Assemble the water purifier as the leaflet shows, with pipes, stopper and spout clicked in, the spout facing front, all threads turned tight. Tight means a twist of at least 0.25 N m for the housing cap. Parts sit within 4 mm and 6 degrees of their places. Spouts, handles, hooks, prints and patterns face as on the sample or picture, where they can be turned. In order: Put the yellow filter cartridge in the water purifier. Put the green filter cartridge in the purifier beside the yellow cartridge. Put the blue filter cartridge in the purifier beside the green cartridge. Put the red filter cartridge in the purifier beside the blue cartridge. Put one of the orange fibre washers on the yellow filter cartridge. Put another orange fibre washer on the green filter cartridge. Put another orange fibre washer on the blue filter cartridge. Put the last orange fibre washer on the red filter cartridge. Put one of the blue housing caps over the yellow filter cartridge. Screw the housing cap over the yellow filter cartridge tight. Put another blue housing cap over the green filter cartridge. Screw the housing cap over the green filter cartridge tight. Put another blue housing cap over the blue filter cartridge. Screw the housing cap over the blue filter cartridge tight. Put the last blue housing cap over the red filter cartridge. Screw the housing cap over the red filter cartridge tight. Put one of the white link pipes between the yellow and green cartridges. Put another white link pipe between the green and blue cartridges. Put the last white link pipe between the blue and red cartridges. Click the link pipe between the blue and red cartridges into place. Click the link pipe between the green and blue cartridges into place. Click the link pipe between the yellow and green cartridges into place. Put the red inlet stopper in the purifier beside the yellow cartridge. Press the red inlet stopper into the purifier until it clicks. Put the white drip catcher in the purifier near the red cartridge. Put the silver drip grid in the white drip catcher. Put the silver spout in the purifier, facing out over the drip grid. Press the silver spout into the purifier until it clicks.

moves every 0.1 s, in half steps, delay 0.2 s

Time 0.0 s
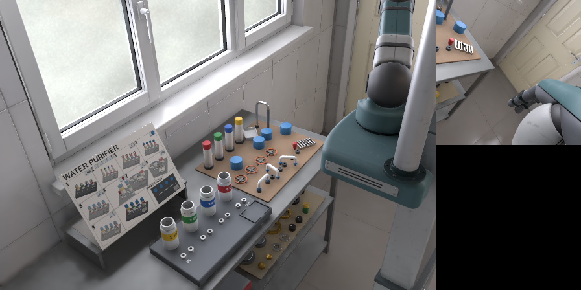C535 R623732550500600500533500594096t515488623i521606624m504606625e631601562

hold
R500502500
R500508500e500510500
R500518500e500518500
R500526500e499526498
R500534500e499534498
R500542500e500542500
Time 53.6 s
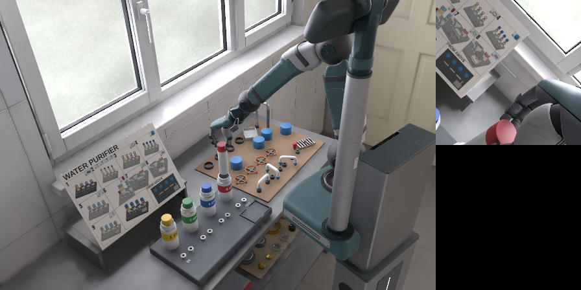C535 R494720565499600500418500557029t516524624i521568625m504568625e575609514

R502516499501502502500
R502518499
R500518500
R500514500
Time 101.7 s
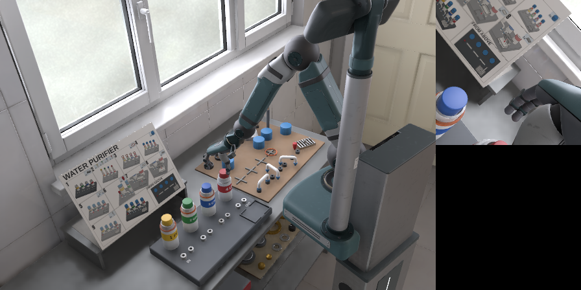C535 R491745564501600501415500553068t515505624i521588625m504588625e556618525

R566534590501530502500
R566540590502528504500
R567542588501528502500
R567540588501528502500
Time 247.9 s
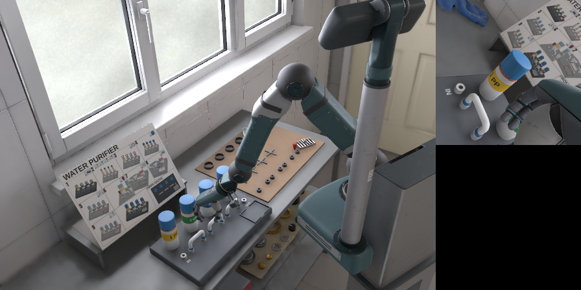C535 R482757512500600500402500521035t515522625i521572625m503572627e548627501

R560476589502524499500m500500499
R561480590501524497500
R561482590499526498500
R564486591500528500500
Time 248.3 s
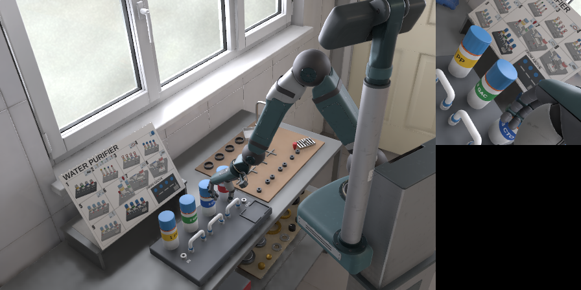C535 R494750530500600500408500538034t515522625i521571625m504572625e559620506

R565490593502526499500
R565496593502526499500
R565504593502528499500
R565512593502528499500
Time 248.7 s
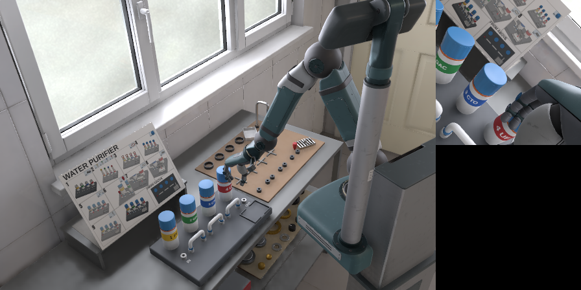C535 R507747549500600500417500556034t515522625i521571625m504572625e567617512

R565518593502526499500
R565524593502526499500
R564526591502526499500
R566526590500526500500
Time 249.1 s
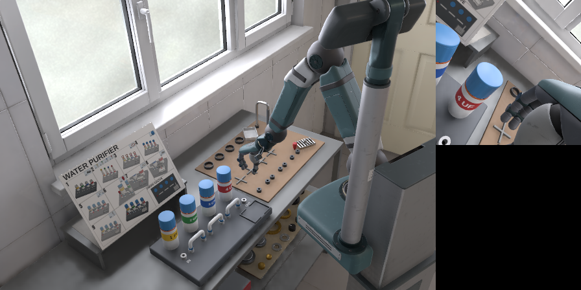C535 R521750568500600500431500572034t515522625i521571625m504572625e571619520

R566526590502524499500
R566524590502524499500
R566524590502524499500
R566526590502522499500
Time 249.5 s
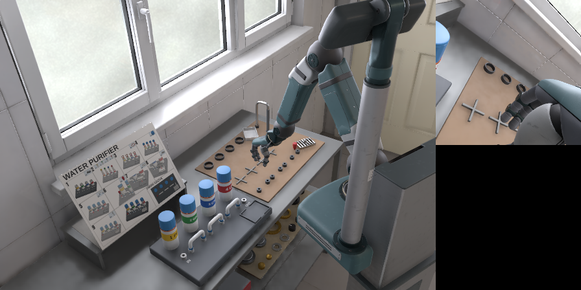C535 R532755584500600500444500583034t515522625i521571625m504572625e573623531

R566526590502520499500
R565526589500520500500
R566524586500520500500
R566524586502518499500
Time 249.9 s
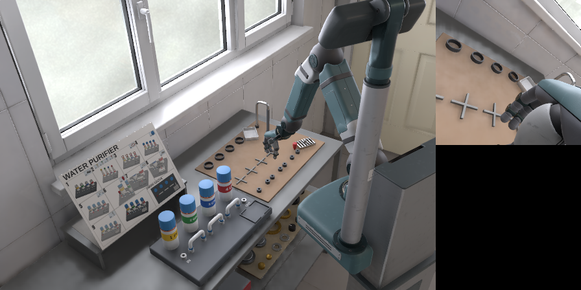C535 R547761606500600500460500592034t515522625i521571625m504572625e578629542

R564524587502516499500
R564526587502516499500
R564526587502516499500
R565524584500516500500
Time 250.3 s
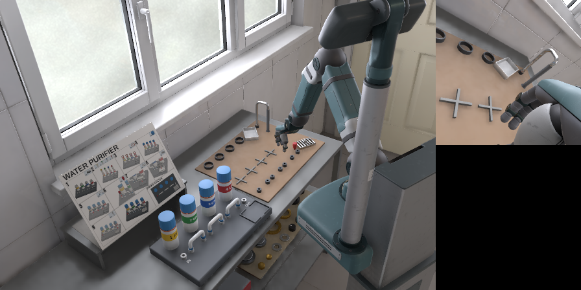C535 R560766625500600500473501596034t515522625i521571625m504572625e583637552

R558520574500514500500
R548518563502510499500
R533512546502506499500
R523508529502504499500
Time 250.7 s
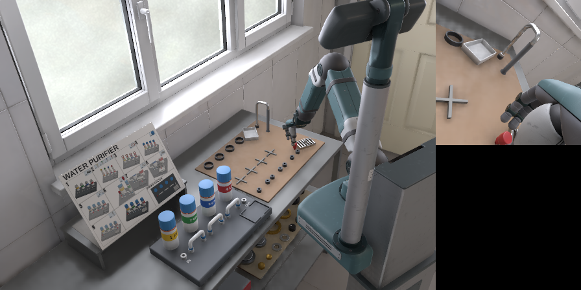C535 R573771642500600499484501599034t515522625i521571625m504572625e589647561

R512504512
hold
hold
R500498500
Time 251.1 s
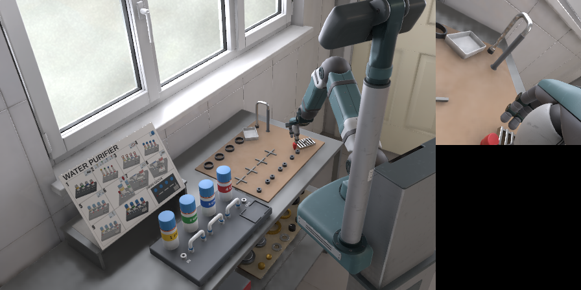C535 R577773648500600500486500599034t515522625i521571625m504572625e591652564

R501500502
R501510502
R500522500
R500530500501502502500
R501536502
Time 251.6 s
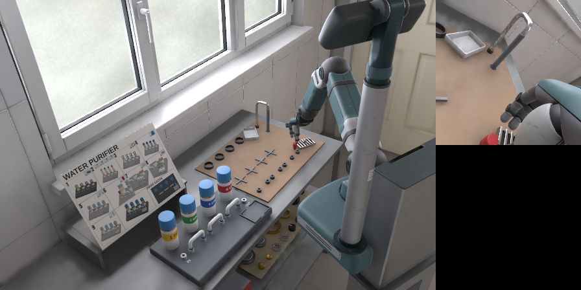C535 R577774648500600500486500599034t515522625i521571625m504572625e591653565

R501530502500500500500
R500518500
R500506500
hold
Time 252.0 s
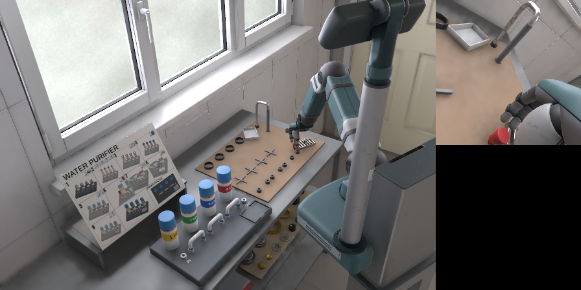C535 R577781648500600500487500599034t515522625i521571625m504572625e591658567

hold
Rt500505500i500495500m500496500
hold
Rt500505500i500495500m500495500
Rt500505500i500495500m500495500
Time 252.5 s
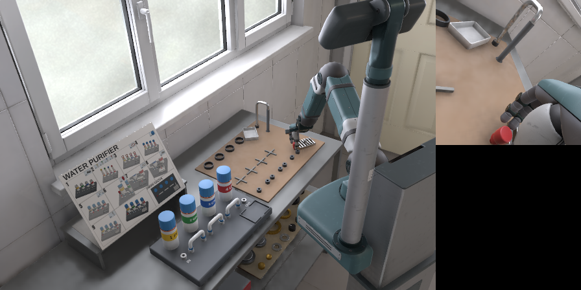C535 R577781648500600500487500599032t515523625i521570625m504571625e591658567

Rt500505500i500495500m500495500
Rt500504500i500495500m500495500
Rt500505500i500495500m500495500
Rt500500499i500499500m500495500
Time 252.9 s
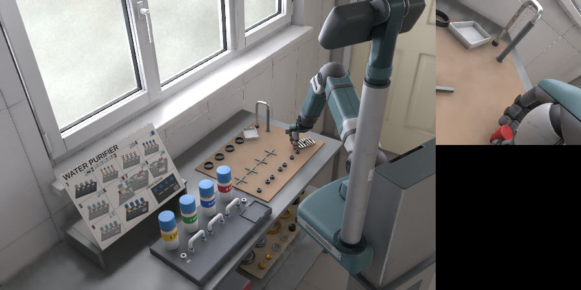C535 R577781648500600500487500599019t515530625i521563625m504564625e591658567

Rt500502499i500498499m501500500
Rt500506498i500496498m500500499
Rt501510498i499494499m500499499
hold
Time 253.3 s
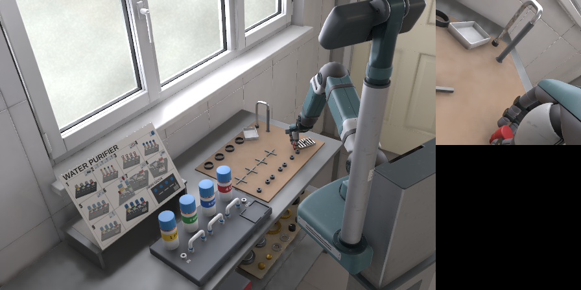C535 R577781648500600500487500599016t515530624i521561626m504560626e591658567

R500498500m500498499
R500494500i500494498m500497499
R498484496
R493472490500498500500
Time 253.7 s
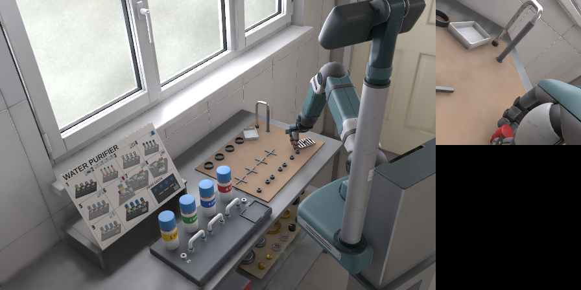C535 R577781648500600500487500599014t515532624i521561626m504561625e591658567

R482464477500496500500t501509498
R470460461500494500500i499494498
R458460445500490500500
R444464429500488500500
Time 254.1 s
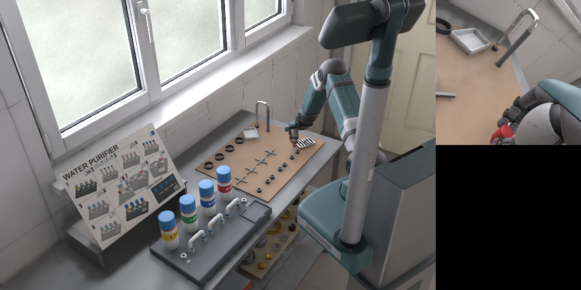C535 R575776646500600500486500599013t515532625i521560626m504561625e591653565

R436468418498486501500t501510497i500493498
R433470417498484501500t501511497m500497499
R432470415500482500500
R431470413499482498500
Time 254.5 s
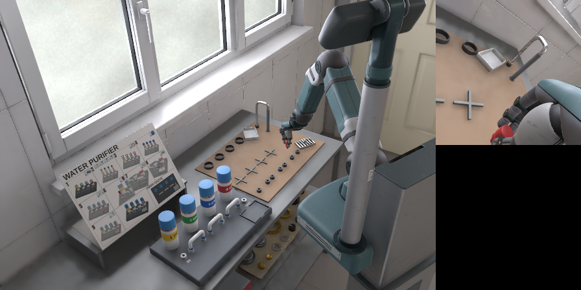C535 R564768631500600500477500597013t515532625i521560626m504561625e586641556

R432470415497480499500
R431470416498480501500
R430470414498480501500
R430470414498478501500
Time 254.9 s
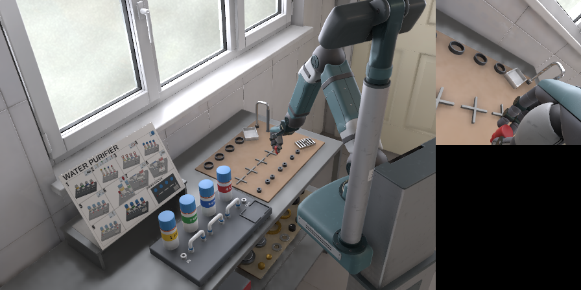C535 R550761612500600500463500593013t515533625i522560626m504561625e580632546

R431470413498478501500
R431472413498476501500
R429472412498476501500
R428470410498474501500
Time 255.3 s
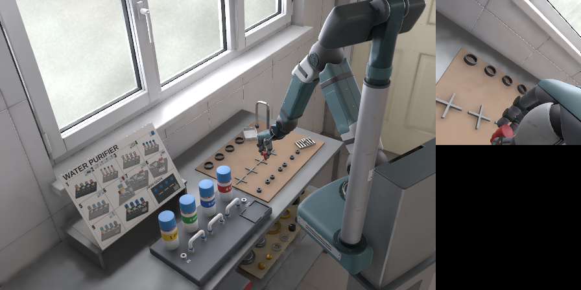C535 R536754594500600500449500586013t515533625i522560626m504561625e575624534

R428470410498474501500
R429470412498474501500
R429472412498474501500
R428476410500472500500
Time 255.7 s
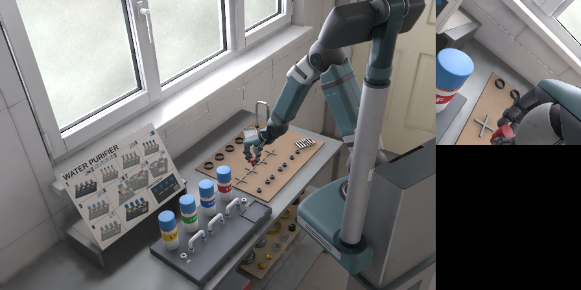C535 R522748575500600500434500575013t515533625i522560626m504561625e573619522

R427484409500472500500
R429492408498472501500
R426496407498474501500
R426500407498474501500
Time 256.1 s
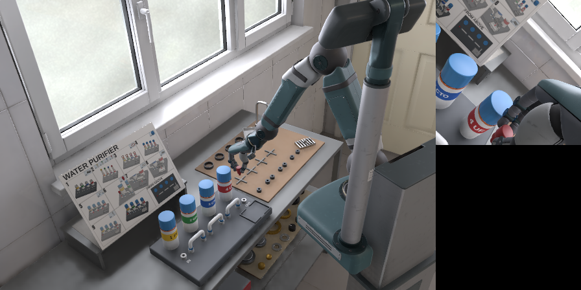C535 R508743556500600501419500559013t515533625i522560626m504561625e571616513

R426504407498472501500
R428504406500474500500
R428504406498474501500
R428508406498476501500
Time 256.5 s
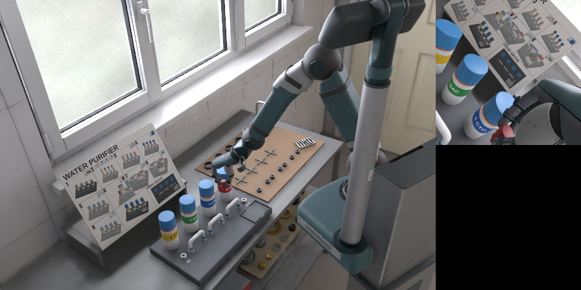C535 R493743537501600500409500542013t515533625i522560626m504561625e565617507

R428510406498476501500
R428514406498476501500
R431520407498478501500
R435528411498480501500
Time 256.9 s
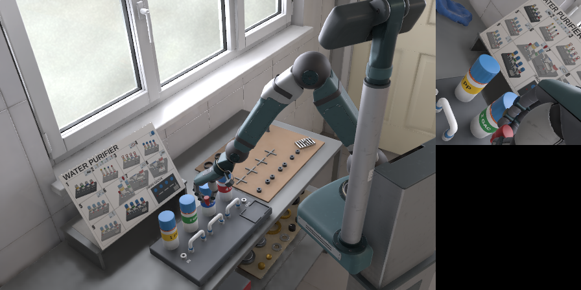C535 R478744517501600500403501524013t515533625i522560626m504561625e557620501

R439542420499482503500t502510497i499492497
R449560431499486503500
R461572448498490501500
R473576462500492500500
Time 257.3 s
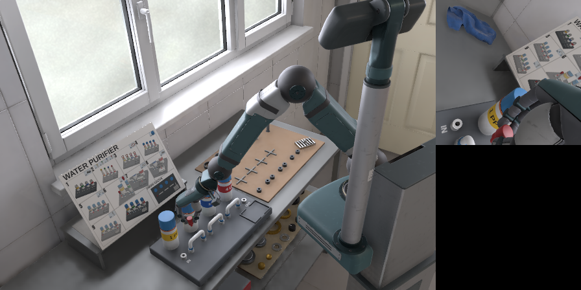C535 R464750499501600500400500509013t515533625i521560626m504561625e546628495

R482566476
R489544486499498503500
R497524493
R499510498
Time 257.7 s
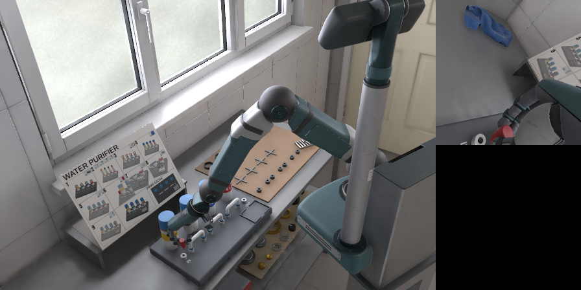C535 R458766490501600500400501502013t515532625i521560625m504560625e535639492

R500502500500500500500
hold
hold
R502502499502498504500
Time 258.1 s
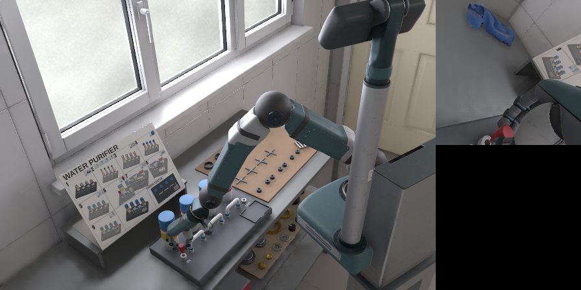C535 R457769489500600500400500502013t515532625i521560625m504560625e533642492

R504506498503496507500
R505510497503494507500
R505512497503494507500
R504512498503496505500
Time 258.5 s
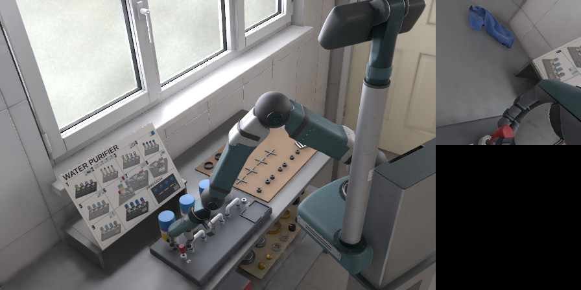C535 R457770489497600502400497500013t515532625i521560625m504560625e532642491

R500510500
R500510500
R500508500
hold
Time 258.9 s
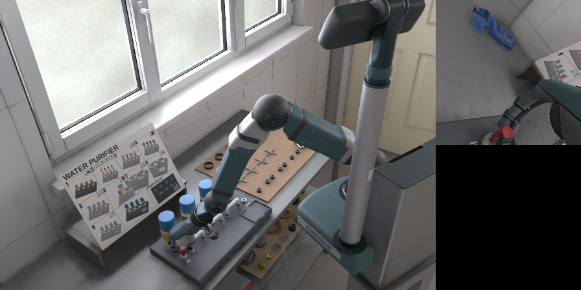C535 R458773489494600503400494497013t515532625i521560625m504560625e531644491

hold
R500500500
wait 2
R500504500
R500508500
hold
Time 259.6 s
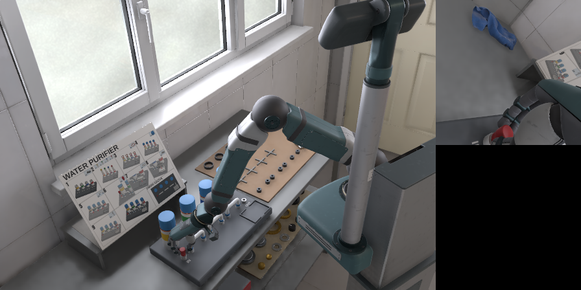C535 R457774489494600503400494498013t515532625i521560625m504560625e531645491

hold
hold
Rt501508498i500495499
Rt500503500i500498500m500499500
